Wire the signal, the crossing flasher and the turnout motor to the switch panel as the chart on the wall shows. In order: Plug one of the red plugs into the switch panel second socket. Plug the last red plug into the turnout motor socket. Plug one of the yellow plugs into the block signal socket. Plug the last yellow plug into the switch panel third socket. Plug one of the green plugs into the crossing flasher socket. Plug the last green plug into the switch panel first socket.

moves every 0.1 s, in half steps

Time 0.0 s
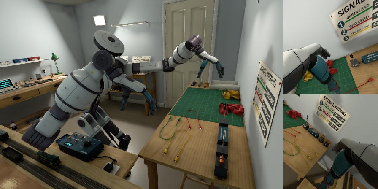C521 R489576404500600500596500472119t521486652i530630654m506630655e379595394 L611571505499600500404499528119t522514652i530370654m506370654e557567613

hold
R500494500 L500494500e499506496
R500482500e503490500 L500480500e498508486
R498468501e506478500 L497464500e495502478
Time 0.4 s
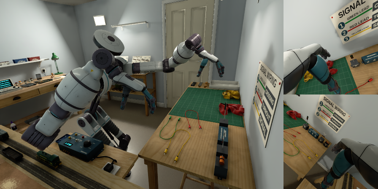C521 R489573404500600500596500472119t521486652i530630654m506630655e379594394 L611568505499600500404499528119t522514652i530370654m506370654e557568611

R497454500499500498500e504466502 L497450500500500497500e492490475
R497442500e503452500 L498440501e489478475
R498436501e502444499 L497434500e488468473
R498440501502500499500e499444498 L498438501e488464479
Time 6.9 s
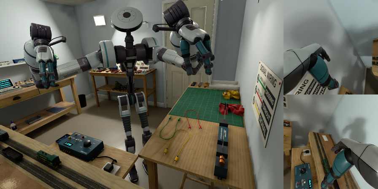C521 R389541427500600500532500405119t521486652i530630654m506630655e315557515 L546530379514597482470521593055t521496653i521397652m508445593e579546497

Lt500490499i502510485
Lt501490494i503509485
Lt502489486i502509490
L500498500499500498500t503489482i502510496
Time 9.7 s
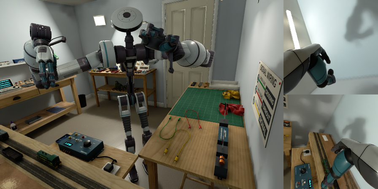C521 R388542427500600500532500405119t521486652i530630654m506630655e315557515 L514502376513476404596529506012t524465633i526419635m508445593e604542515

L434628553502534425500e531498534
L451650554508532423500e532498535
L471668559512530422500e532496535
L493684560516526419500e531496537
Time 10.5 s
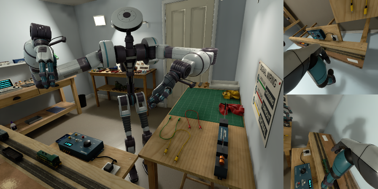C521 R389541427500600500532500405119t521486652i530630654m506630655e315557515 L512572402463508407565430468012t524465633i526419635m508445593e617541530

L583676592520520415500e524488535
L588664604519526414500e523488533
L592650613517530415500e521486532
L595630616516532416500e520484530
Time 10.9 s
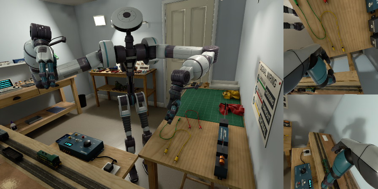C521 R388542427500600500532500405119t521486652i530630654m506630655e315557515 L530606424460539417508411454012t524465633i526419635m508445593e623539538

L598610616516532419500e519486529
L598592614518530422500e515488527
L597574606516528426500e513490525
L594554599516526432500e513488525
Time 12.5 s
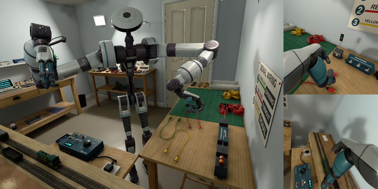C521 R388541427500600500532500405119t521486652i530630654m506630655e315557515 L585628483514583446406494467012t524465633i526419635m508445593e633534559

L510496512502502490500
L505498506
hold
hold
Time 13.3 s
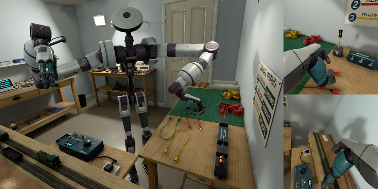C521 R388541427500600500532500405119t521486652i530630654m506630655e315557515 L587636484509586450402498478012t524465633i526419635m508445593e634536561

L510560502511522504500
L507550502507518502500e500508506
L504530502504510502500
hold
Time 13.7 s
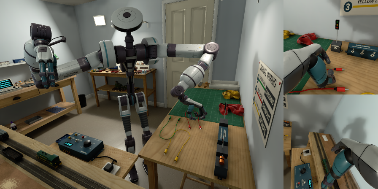C521 R389541427500600500532500405119t521486652i530630654m506630655e315556515 L588645485503588453401497488012t524465633i526419635m508445593e634537563

hold
hold
L500504482
L502512465
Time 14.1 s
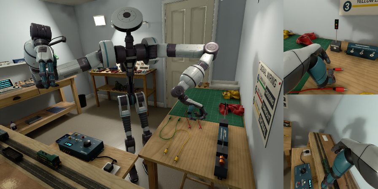C521 R389541427500600500532500405119t521486652i530630654m506630655e315556515 L588645483503588453401497488012t524465633i526419635m508445593e634537563

L502518459
L503522463500498497500
L502528472
L501534483
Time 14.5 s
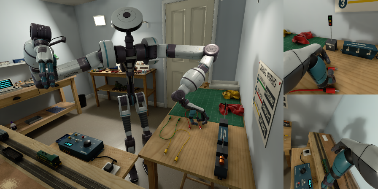C521 R388542427500600500532500405119t521486652i530630654m506630655e315556515 L589651476504588453401498487012t524465633i526419635m508445593e631540556

L501530492
L502520496
L500512500e498500494
hold
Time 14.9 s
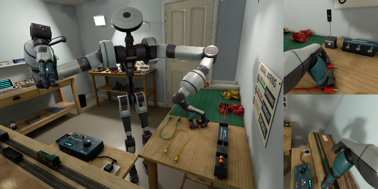C521 R389541427500600500532500405119t521486652i530630654m506630655e315556515 L589655475504588453401498487012t524465633i526419635m508445593e630542554

hold
hold
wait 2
L500504500
L500506500
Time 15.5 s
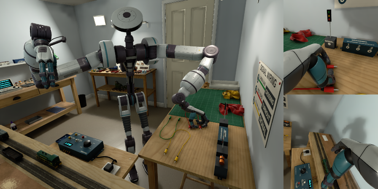C521 R389541427500600500532500405119t521486652i530630654m506630655e315556515 L589655475504588453401498487012t524465633i526419635m508445593e630542553

hold
hold
hold
L503502497i500501501
L506500498t500497501i500504501
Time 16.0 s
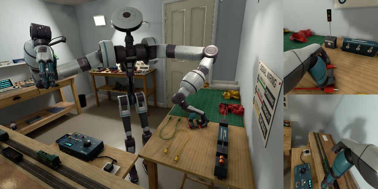C521 R388542427500600500532500405119t521486652i530630654m506630655e315556515 L589655475504588453401498487012t524465633i526419635m508445593e630542553

hold
Lt500496500i501505500
Li501505500
Li501505500
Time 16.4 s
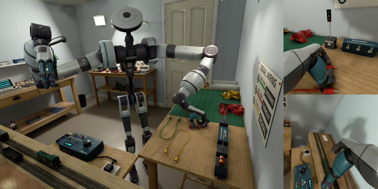C521 R388541427500600500532500405119t521486652i530630654m506630655e315556515 L589655475504588453401498487006t525461633i527424636m508445593e630542554

Lt499498500i500505500
Lt499497500i500505500
Lt499496500i500505500
Lt500501500i500501500
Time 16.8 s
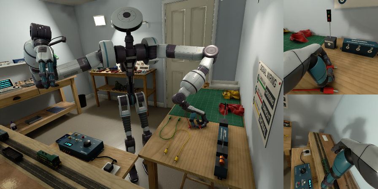C521 R388541427500600500532500405119t521486652i530630654m506630655e315556515 L589655475504588453401498487001t524459633i527430636m509445593e630542554

Lt501497498i501504497m500500498
Lt501493496i502507495m500501496
Lt501489495i502510494
Lt500494498i501505498m500500496
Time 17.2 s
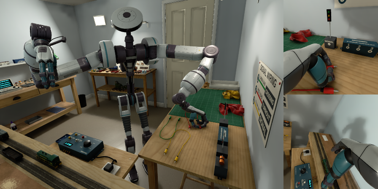C521 R389541427500600500532500405119t521486652i530630654m506630655e315556515 L589655475504588453401498487000t525458632i528431634m509446590e630542554

Lt500495499i500504499m500500496
L500488500t500496499m500500496
L500472500m500500496
L498462494500486503500m500500496
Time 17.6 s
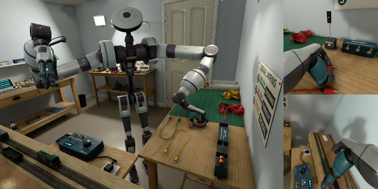C521 R388541427500600500532500405119t521486652i530630654m506630655e315556515 L589652475504588453401498487000t525458633i527431635m509446585e631541554

L495460488500472506500t500494498i501505498m500500496
L491466476499464508500i501506498m500500496
L486476465501462507500t500492497i501507497e477502448
L482488457500460506500t501491496i502508496m500499498e470508436
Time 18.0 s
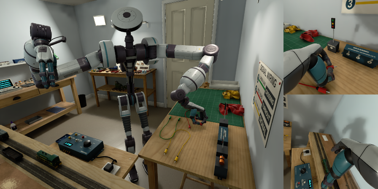C521 R389541427500600500532500405119t521486652i530630654m506630655e315556515 L588646471510588454407493465000t524458633i527432636m509446581e628540549

L483494454500460506500t501490495i502509495m500499498
L484496453498460507500t501489495i502510495m500498498
L484500456498462507500t501488494i501510494m500499499
L484502456497462505500
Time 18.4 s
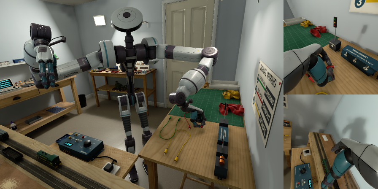C521 R388541427500600500532500405119t521486652i530630654m506630655e315556515 L585645462519589457421488440000t524457633i527432636m509444578e622544538

L484502456497462505500
L485502455497462505500
L490502454495462504500
L502508459494462505500
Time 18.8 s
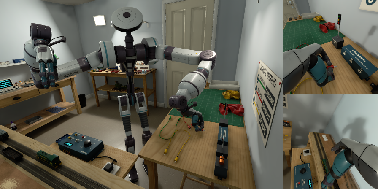C521 R388541427500600500532500405119t521486652i530630654m506630655e315556515 L582645453527588462440484421000t524457633i527432636m509444578e615549528

L519510466494464505500
L531508474495470504500
L534504482497480503500
L527500488498490501500t502489495i502510495
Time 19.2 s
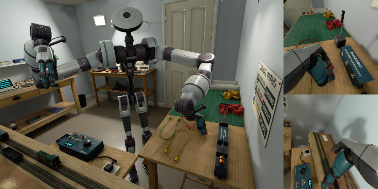C521 R389541427500600500532500405119t521486652i530630654m506630655e315556515 L587647447532588465459480411000t524457633i527432636m509444578e612552526

L512500495t502490496i502508496
Lt501494497i501505497
Li501505498
Lt500495497
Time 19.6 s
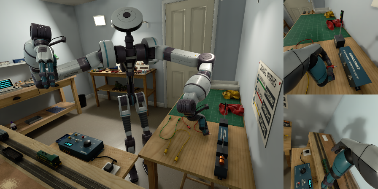C521 R388541427500600500532500405119t521486652i530630654m506630655e315556515 L588647446533588466460480410000t525457633i527431636m509444578e612552526

L510502494499498498500
L522504486
L527506485500496500500
L524506488
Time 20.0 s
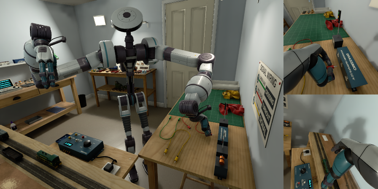C521 R388541427500600500532500405119t521486652i530630654m506630655e315556515 L592647444534588466462480410000t524457633i528431636m509444578e612552526

L518504490
L512500493
L509498495
L507498496
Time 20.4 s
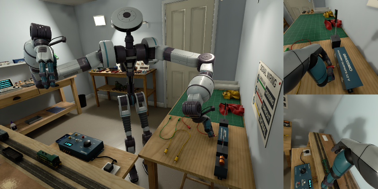C521 R388541427500600500532500405119t521486652i530630654m506630655e315556515 L595648443534588466462480410000t524457633i528431636m509444578e611552525

L509500495
L509500495
L507500496
Lt501495498i501505497
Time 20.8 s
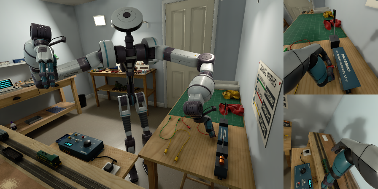C521 R388541427500600500532500405119t521486652i530630654m506630655e315556515 L596648442534588466462480410000t524457633i528431636m509444578e611552525

Lt501493497i501507496
Lt502492497
Lt502490496i502510495
L506500498500502500500t503485493i503514491m500500501
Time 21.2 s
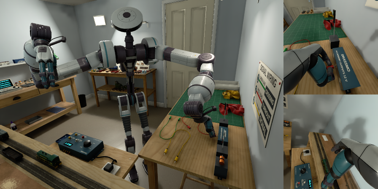C521 R388541427500600500532500405119t521486652i530630654m506630655e315556515 L597648442534588466462480410000t524457633i527431636m509444578e611552525

L510500497500504500500t503481490i504519488
L513498494e503490500
L515498493t503480490i503520487
L515500493i504520487m500500499
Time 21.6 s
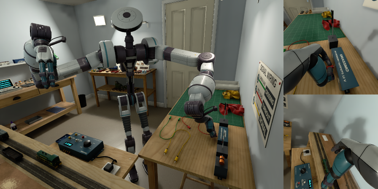C521 R388541427500600500532500405119t521486652i530630654m506630655e315557515 L598648441533588466461480410000t524456633i527431637m509444579e612551525

L516500491
L516500491
L518500493
L516502491
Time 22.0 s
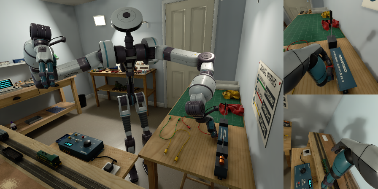C521 R388541427500600500532500405119t521486652i530630654m506630655e315556515 L599647440533588465461480410000t522456633i527431637m509444578e612551525

L513502494
hold
hold
L513502494
hold
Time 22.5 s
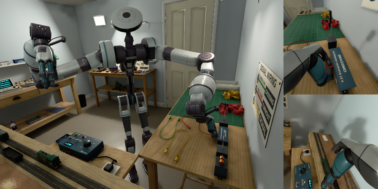C521 R388541427500600500532500405119t521486652i530630654m506630655e315556515 L599647440533588465461480410000t522456633i527431637m509444578e612551525

hold
L510502497
L503502500
L498502501
L497502503
hold
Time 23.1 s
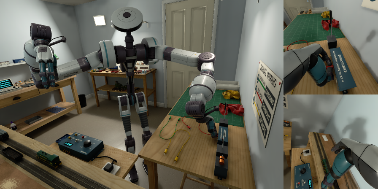C521 R389541427500600500532500405119t521486652i530630654m506630655e315556514 L599648440533588465461479410000t523456633i528431637m509444578e612551525

Lt504482491i504519488
L497500503t504480489i504520486
hold
Lt503483491i504517489
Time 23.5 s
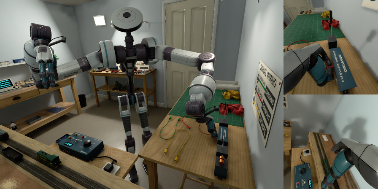C521 R389542427500600500532500405119t521486652i530630654m506630655e315557515 L599648440533588465461480410000t523456633i527431637m509444578e612551525

L498500501t501493497i501508496
L501500502t500501500i500500501
Li500499500
Lt500501500
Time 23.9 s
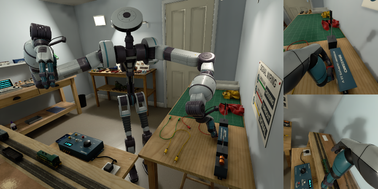C521 R388542427500600500532500405119t521486652i530630654m506630655e315557515 L599647441533588465461480410000t523458634i527431637m509444578e612551526

Lt500501500i500498500
Lt500502500i500497500
L496484501t500506500i499492499m500501503
L488464507t501510499i499489498m500502508
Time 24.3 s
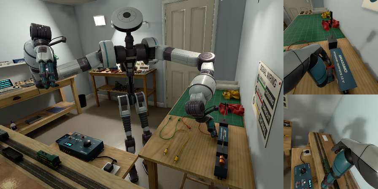C521 R389542427500600500532500405119t521486652i530630654m506630655e315557515 L599646441533588465461480410006t523461633i527425636m509445580e612551526

L474450519500510497500t501509500m500502509
L459452535502520496500t501503500i499496499m500501509
L448464547504530492500t501499500m500500507
L447476555504534492500t500497500m500499505
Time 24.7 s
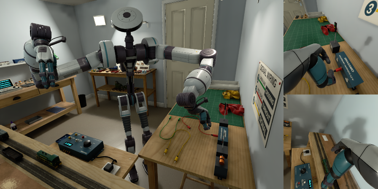C521 R388541427500600500532500405119t521486652i530630654m506630655e315557515 L590637449531587461446483418013t524466633i526419635m509446591e616545529

L448494562505538491500
L452504567502538490500e516486523
L455516571502538490500
L460518573502538490500
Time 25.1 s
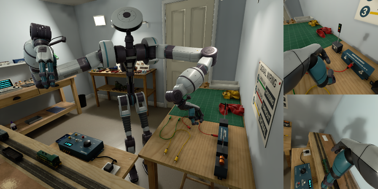C521 R388541427500600500532500405119t521486652i530630654m506630655e315556515 L580638462525585455425488435012t524465633i526419635m509445592e620543534

L461524575502536490500
L461522572499536490500
L463522571499536490500
L464522569499536490500
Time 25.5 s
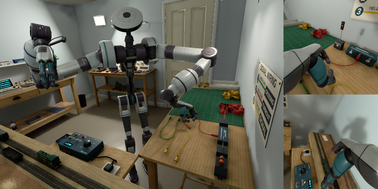C521 R388541427500600500532500405119t521486652i530630654m506630655e315557515 L572642477519584449410494458012t524465633i526419635m509445592e622544538

L468520561498530491500e504506507
L473516552498524494500e501506502
L482510531
L493506514500504500500
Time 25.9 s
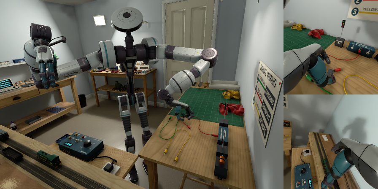C521 R388542427500600500532500405119t521486652i530630654m506630655e315557514 L567645486514582445404497471012t524465633i526419635m509445592e623546539

hold
hold
hold
hold
L504508486502500499500
